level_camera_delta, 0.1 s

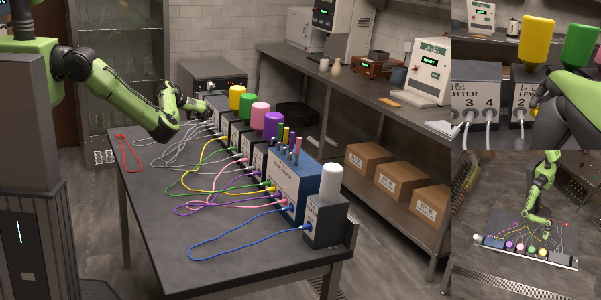R -80 696 1803, 19 88 44, 98 -17 -7, 32, tips 16 14 111, 16 77 109, 6 44 74, -10 40 66. Base. Camera 845, 2 42 91, 100 -4 0

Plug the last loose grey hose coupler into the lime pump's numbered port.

R492498515489486496486t500511495i501490499m500500500r500500499 B500500500
